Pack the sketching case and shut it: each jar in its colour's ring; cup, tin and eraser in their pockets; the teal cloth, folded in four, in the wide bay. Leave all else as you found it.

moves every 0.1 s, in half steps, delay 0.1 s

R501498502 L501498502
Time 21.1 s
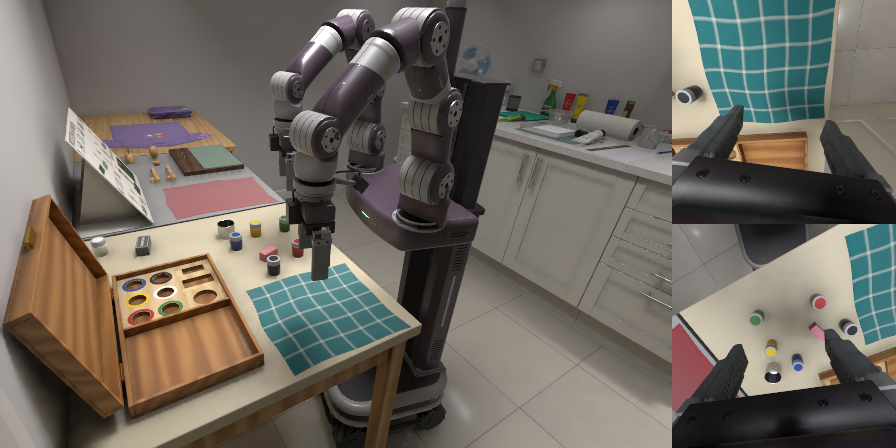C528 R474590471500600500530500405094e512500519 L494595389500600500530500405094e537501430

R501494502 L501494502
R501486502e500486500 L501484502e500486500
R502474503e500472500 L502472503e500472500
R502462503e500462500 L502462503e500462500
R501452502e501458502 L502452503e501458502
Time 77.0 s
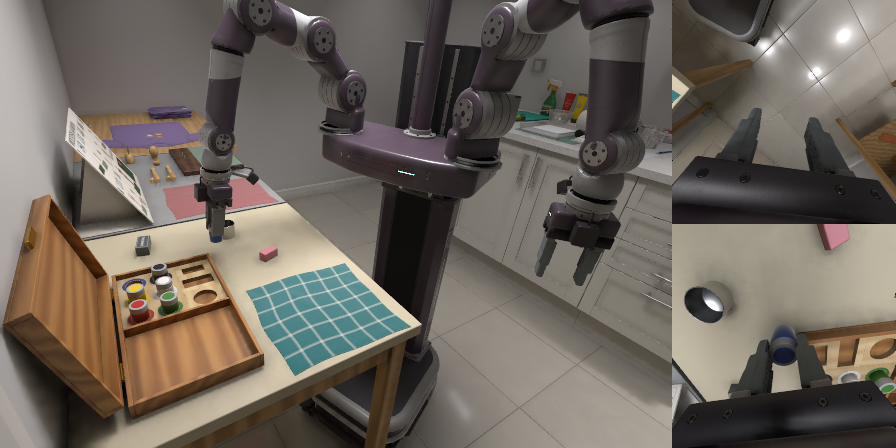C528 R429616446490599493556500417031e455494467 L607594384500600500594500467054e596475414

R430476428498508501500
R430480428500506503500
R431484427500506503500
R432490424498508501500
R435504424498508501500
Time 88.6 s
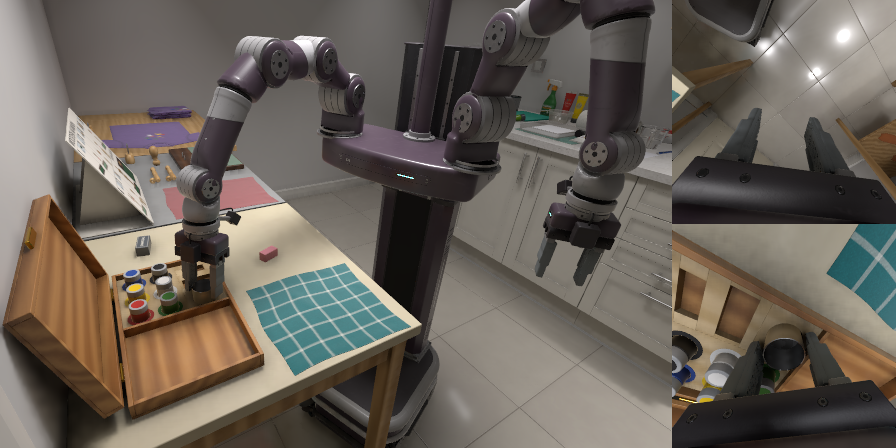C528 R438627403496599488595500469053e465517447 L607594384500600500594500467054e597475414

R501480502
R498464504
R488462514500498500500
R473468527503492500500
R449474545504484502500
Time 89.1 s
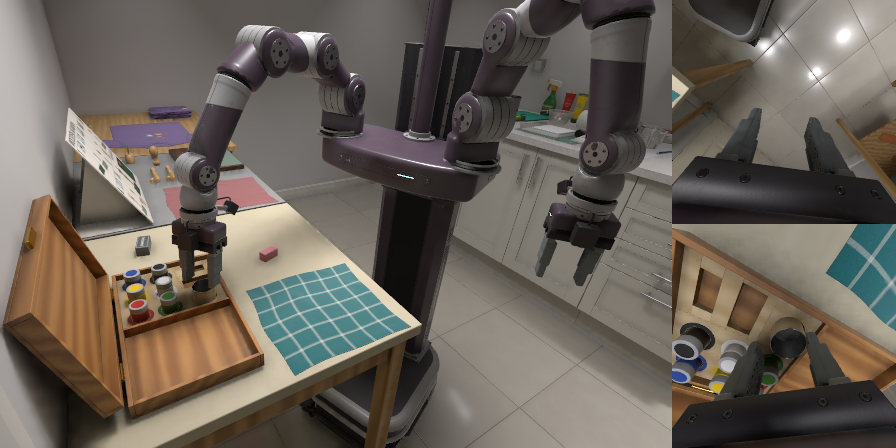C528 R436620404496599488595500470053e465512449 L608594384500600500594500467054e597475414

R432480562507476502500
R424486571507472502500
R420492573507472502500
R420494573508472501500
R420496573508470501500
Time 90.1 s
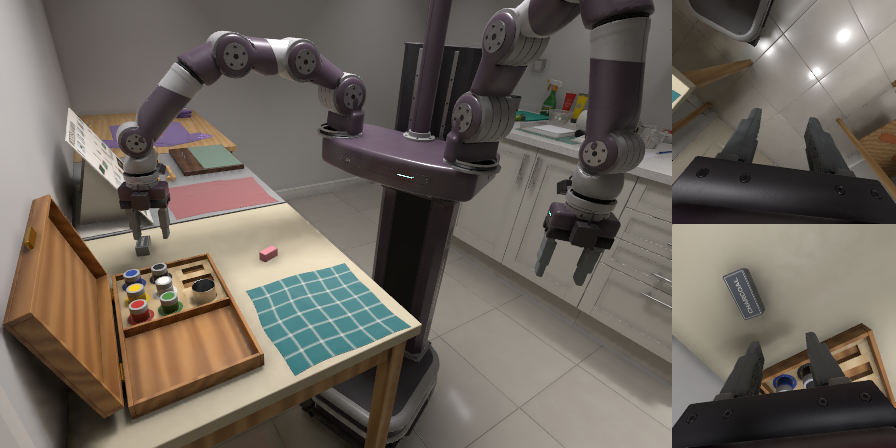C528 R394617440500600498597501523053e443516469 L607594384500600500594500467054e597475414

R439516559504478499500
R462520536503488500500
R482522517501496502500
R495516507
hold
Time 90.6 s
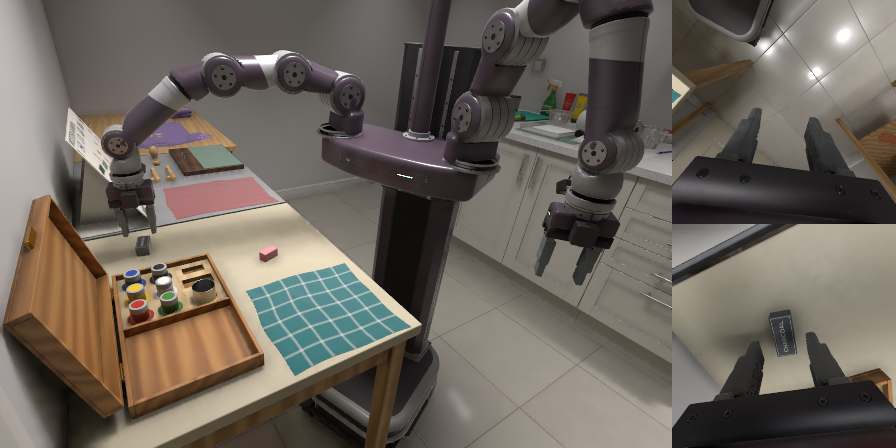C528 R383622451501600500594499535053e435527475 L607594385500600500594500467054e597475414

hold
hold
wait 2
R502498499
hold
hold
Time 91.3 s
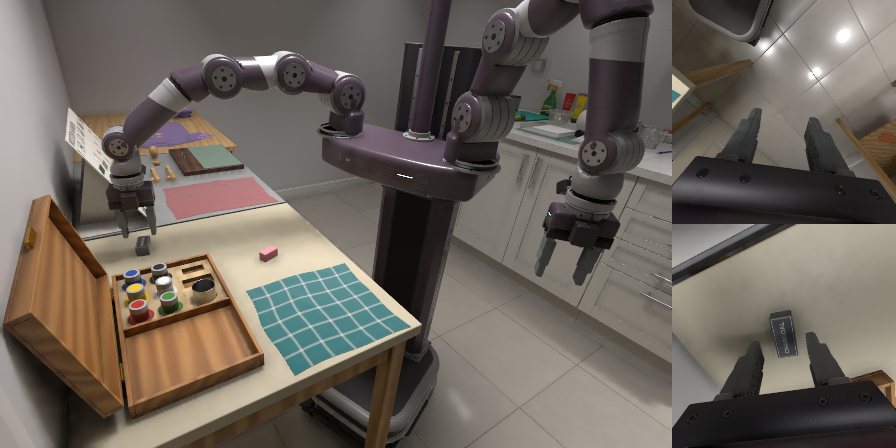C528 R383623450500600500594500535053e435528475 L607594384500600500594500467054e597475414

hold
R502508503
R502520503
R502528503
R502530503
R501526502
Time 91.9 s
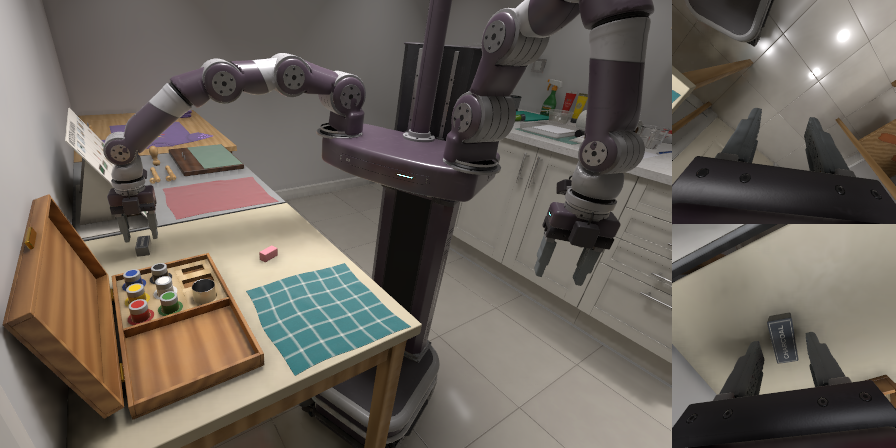C528 R383627451501600500594499535053e435531475 L607594384500600500594500467054e597475414

R503520500
R501508502
hold
R501498502
R503498500498500501473
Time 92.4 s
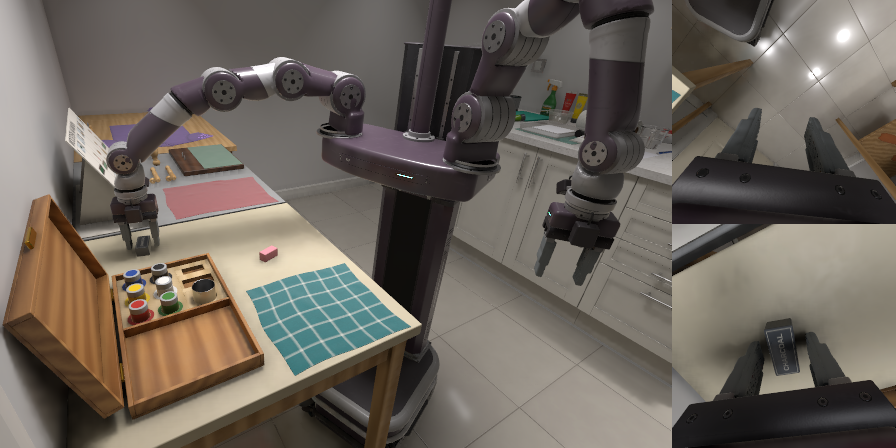C528 R383631451501600500594499535053e435535475 L607594384500600500594500467054e597475414

hold
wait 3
R501498502500500500494
hold
hold
R503482500
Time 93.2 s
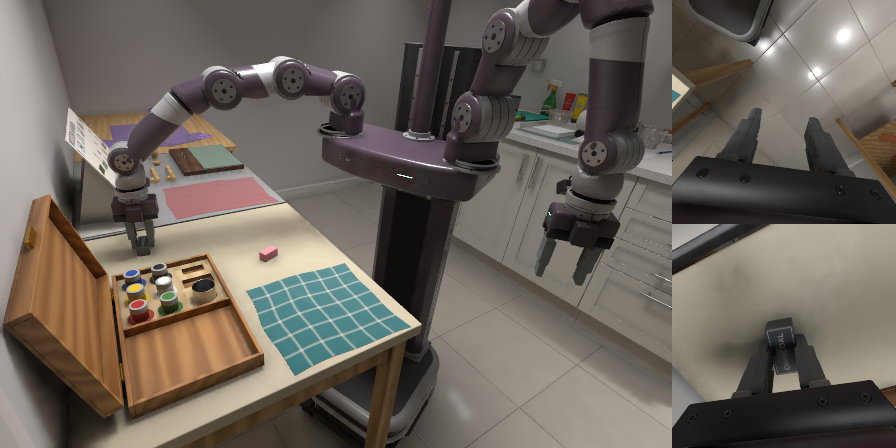C528 R383631451500600500594500535029e435534475 L607594384500600500594500467054e597475414

R504468499
R513466494500506500500
R524472489500514500500
R532474482500524500500
R537476479500530500500
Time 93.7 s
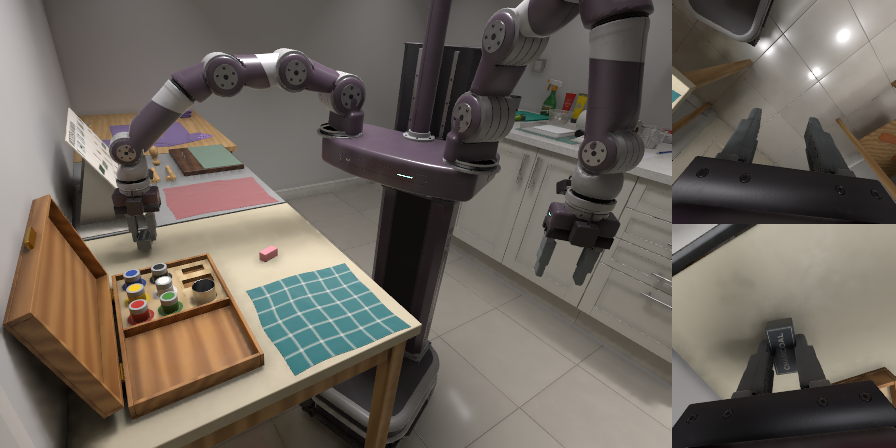C528 R387625449499600500596501528029e436527474 L607594385500600500594500467054e597475414

R540478476500534497500
R543480476500534497500
R543482476500534500500
R543480476500534500500
R544482475499534498500
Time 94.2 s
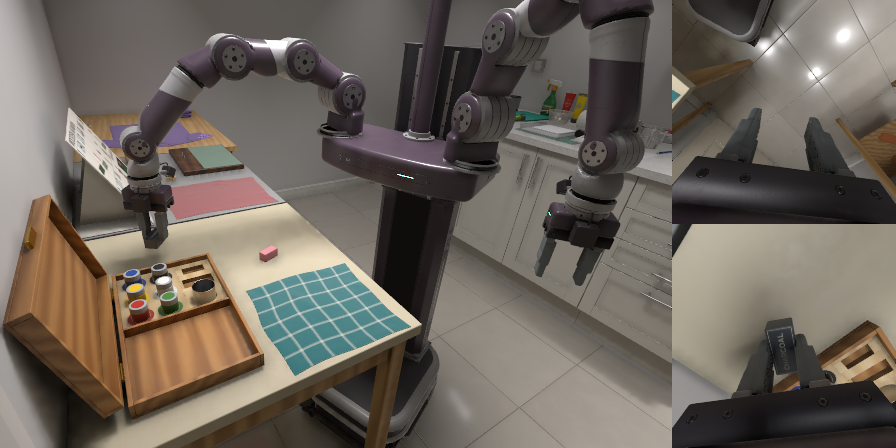C528 R398619442499600500600501496029e442517470 L607594384500600500594500467054e597475414

R543484474499534498500
R543484474500536500500
R542486472500536500500
R542488472499534498500
R543490474499534498500
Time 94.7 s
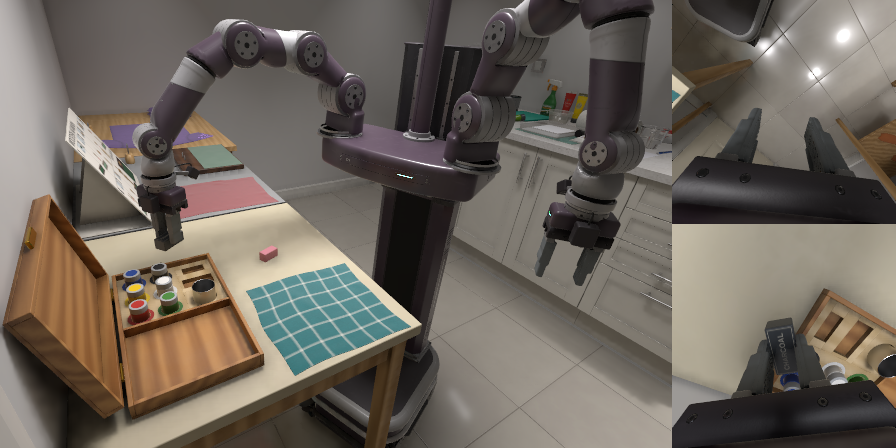C528 R409616434499600500593501462029e449510465 L607594384500600500594500467054e597475414

R542492472499534498500
R540492470500534500500
R541496468502534499500
R539500466499534498500
R537504466499534498500
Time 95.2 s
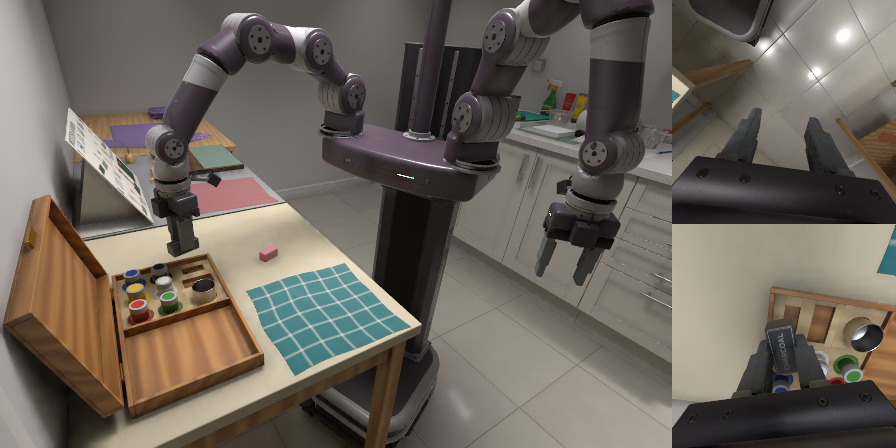C528 R421614425500600501575501434029e455507460 L607594384500600500594500467054e597475414

R535508467500534500500
R529510472500530500500
R523514477497524500500
R516522482497514500500
R511530488500506500500
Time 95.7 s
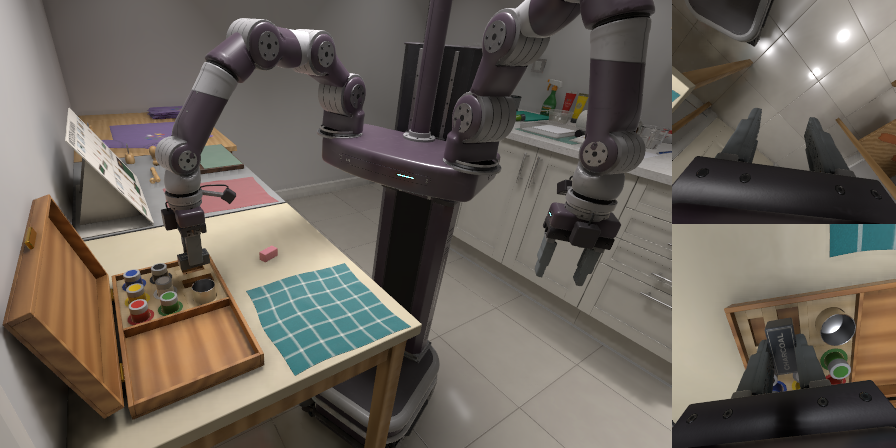C528 R429618417500600500555500416029e460509454 L607594384500600500594500467054e597475414

R506534495
R502532499
R498518501
hold
hold
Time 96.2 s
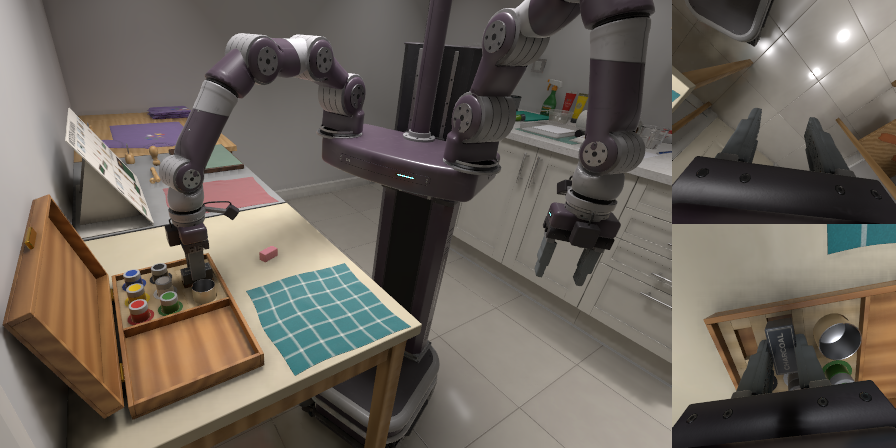C528 R430625416500600500553500415029e459516452 L607594384500600500594500467054e597475414

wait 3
R500498503
hold
R500498503
hold
hold
R501500502
R501504502
R501508502
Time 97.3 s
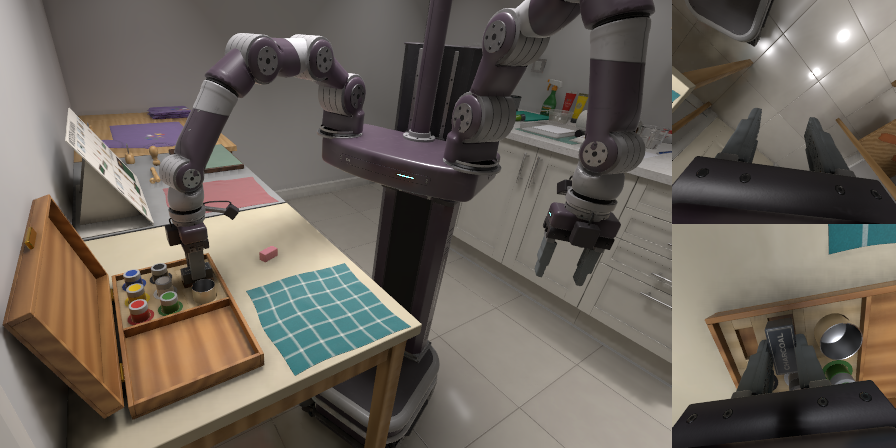C528 R430625416500600500553500415029e459516452 L607594384500600500594500467054e597475414

R500508503
R500508503
R501508502
R500510500
R498510501
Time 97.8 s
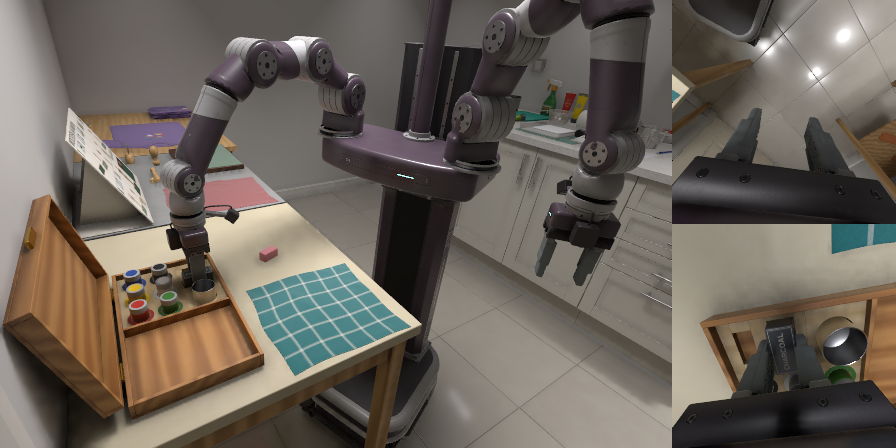C528 R430628416500600501553500415029e459518451 L607594384500600500594500467054e597475414

R500506503500500500510
R502502503500500500507
R501500502
hold
hold
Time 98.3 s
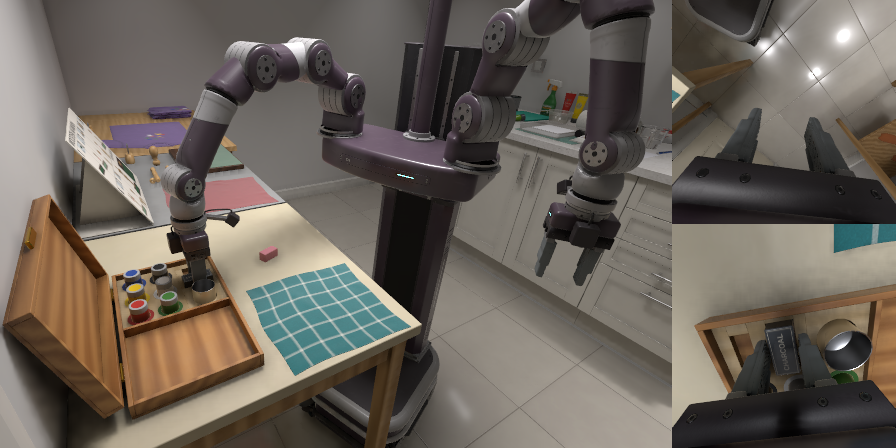C528 R430630416500600501553501415036e459520451 L607594384500600500594500467054e597475414

hold
R500480503
R501462504
R514460514500496500500
R527466527500492500503
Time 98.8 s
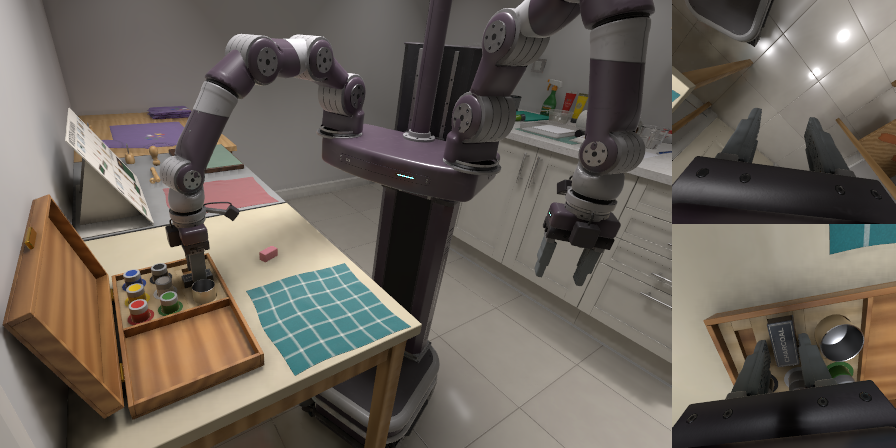C528 R430625416500600500554500416036e459516452 L607594384500600500594500467054e597475414

R546474545500486500500
R561480561499480498503
R570486569499478498500
R574490574502478499500
R577496574502476499500
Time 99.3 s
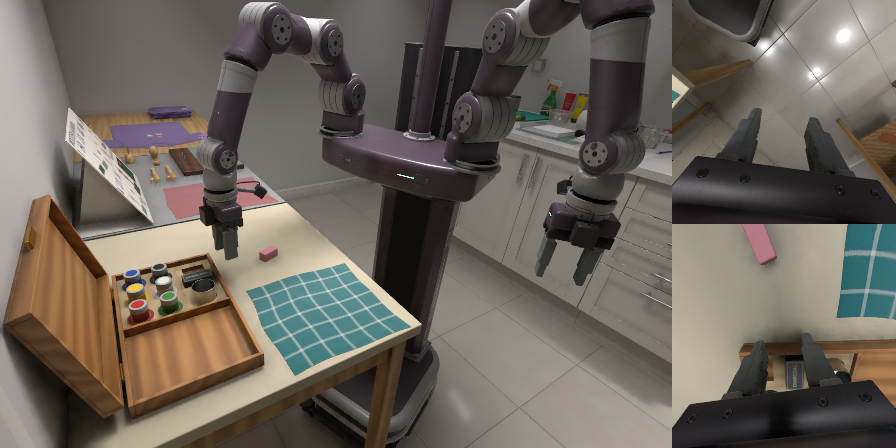C528 R445619431499600499567500426042e465502457 L607594384500600500594500467054e597475414

R576500573502476499500
R568504566502478499500
R555508556500482497503
R534516537500490497500
R515520516
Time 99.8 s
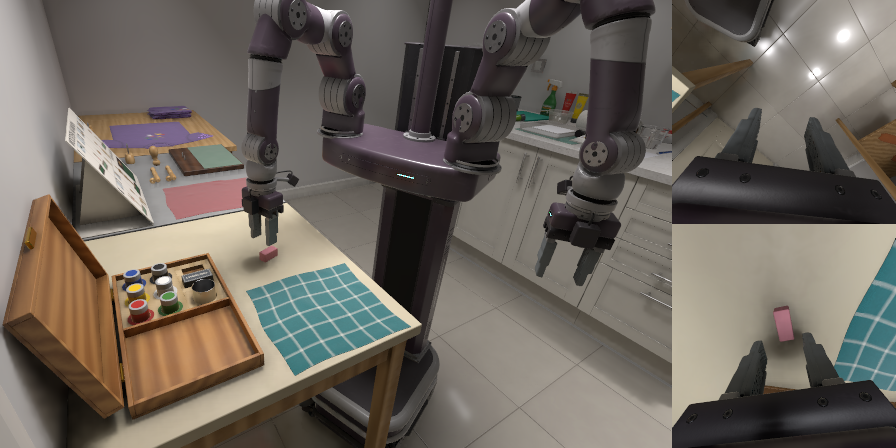C528 R462620448500600499580500440045e472495462 L608594384500600500594500467054e597475414

R505514506
R501504502500500500500
hold
R501498504
R500500503
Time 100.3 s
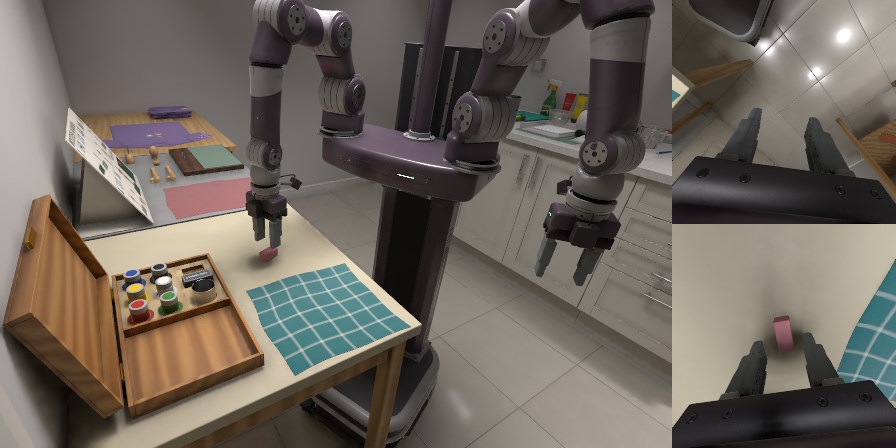C528 R463623449500600500580500440045e472497461 L607594384500600500594500467054e597475414

R501516502
R502532503
R502536503
R501530502
R501516502
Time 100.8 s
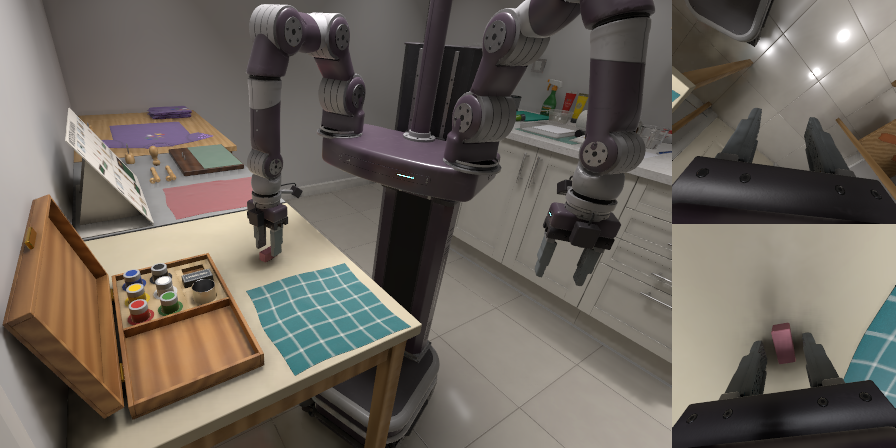C528 R464630449500600500580500440045e470502459 L607594384500600500594500467054e597475414

hold
hold
R500498503500500500472
hold
hold
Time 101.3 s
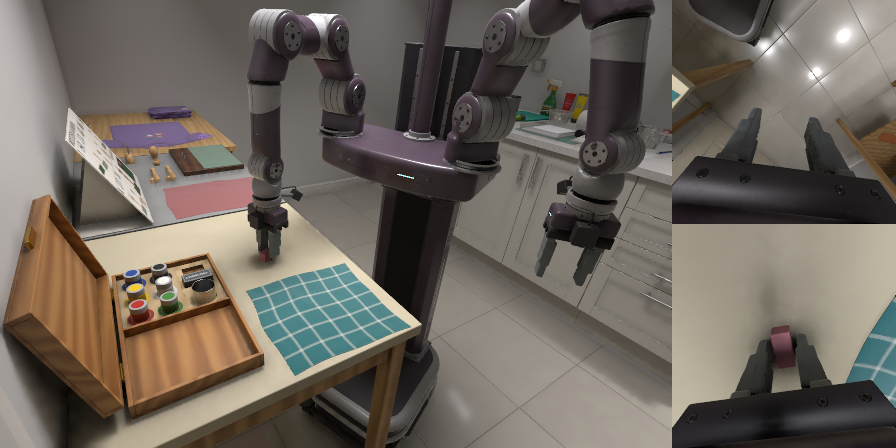C528 R464631449500600500580500440021e470504458 L607594384500600500594500467054e597475414

hold
hold
R501498502500500500495
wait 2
R497482502
R492464499
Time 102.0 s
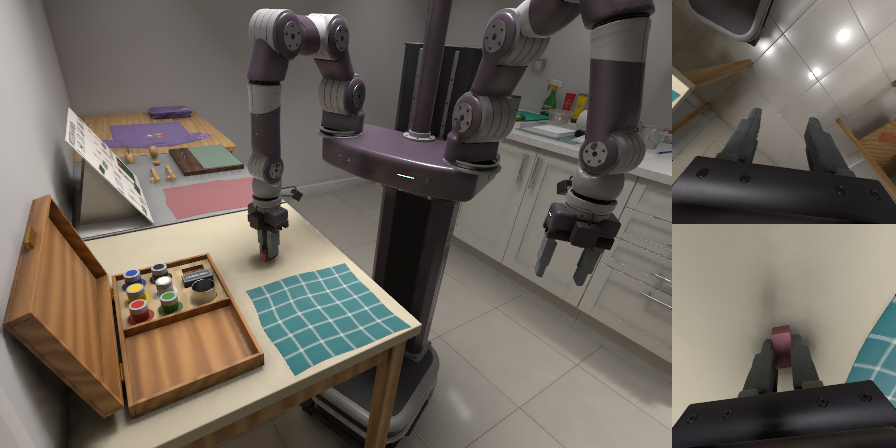C528 R464631449500600500580500440021e470504458 L607594384500600500594500467054e597475414

R470458485498508501500
R444460471498516501500
R422464460500522500500
R410470454500524500500
R405476451500524500500
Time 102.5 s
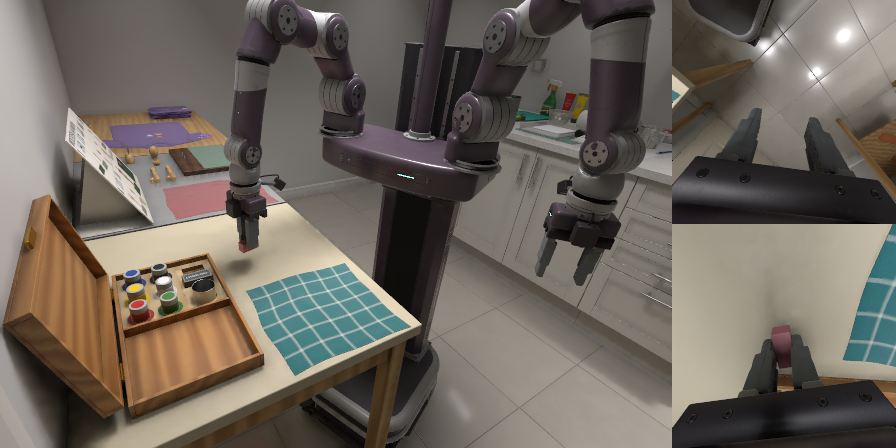C528 R450620442500600499572499430021e468498462 L608594384500600500594500467054e597475414

R405482451501524502500
R409490453500524503500
R417498456500522503500
R439512469498516501500
R465526482498508501500
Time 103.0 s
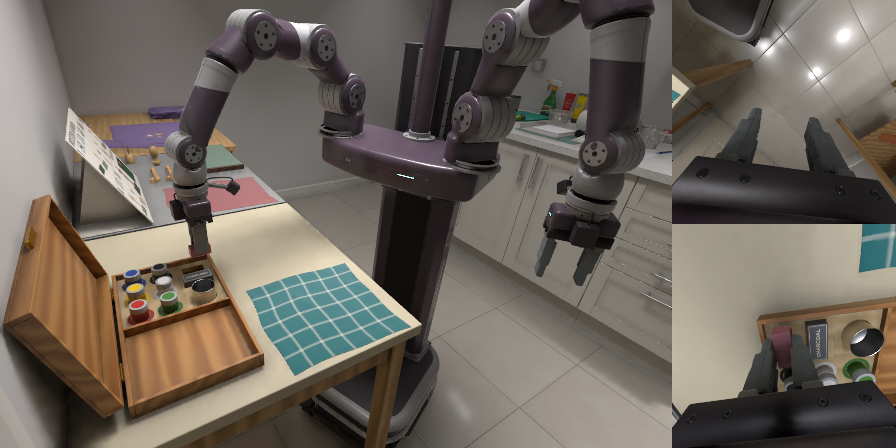C528 R426618428500600500555500417021e458505460 L607594384500600500594500467054e597475414

R485534491
R497534500
R502522503
hold
hold
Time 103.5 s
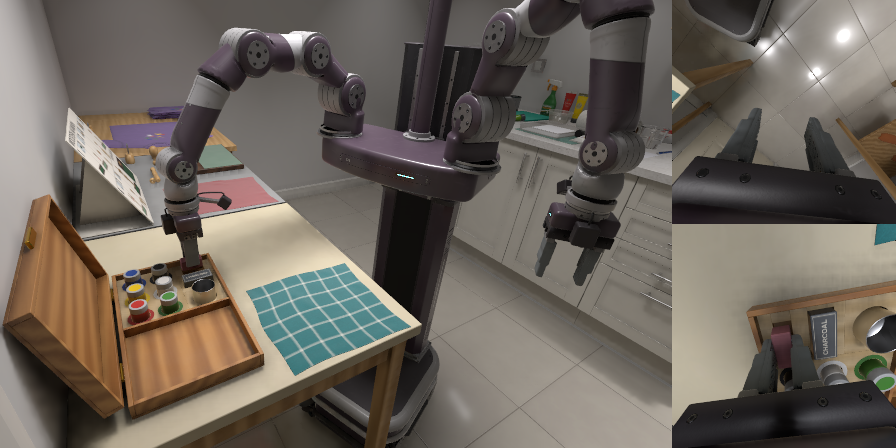C528 R423625427500600500553500415021e454514458 L607594384500600500594500467054e597475414

hold
R501500502500502500500
R501504502
R501508502
R501508502
R501508502
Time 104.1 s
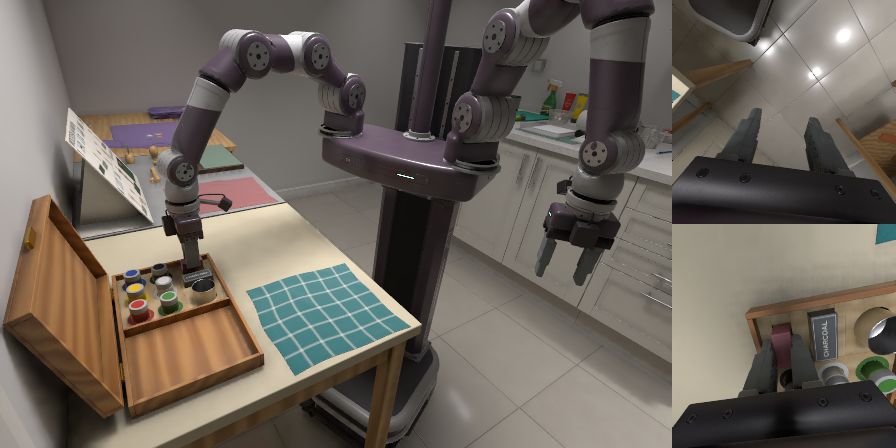C528 R423626427500600500553500415021e454515457 L607594384500600500594500467054e597475414

R501508502
R501508502
R501510502
R501508502500500500510
R498502501500500500507
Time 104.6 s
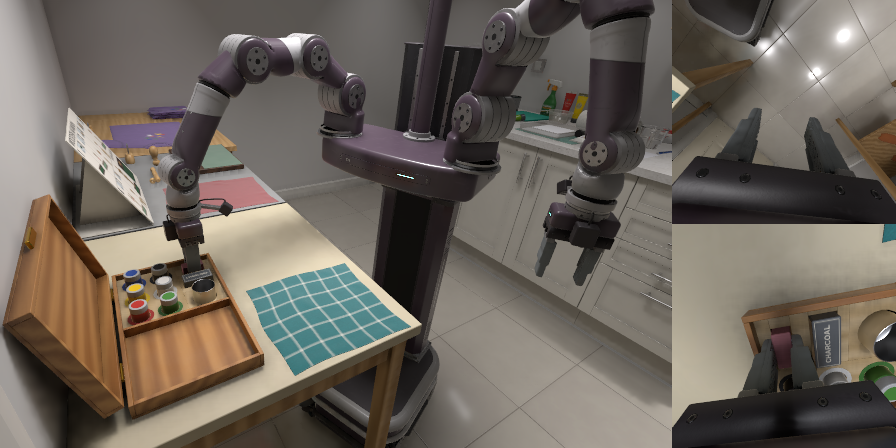C528 R423629427500600500553500415021e454517457 L607594384500600500594500467054e597475414

R501498502
hold
hold
hold
hold
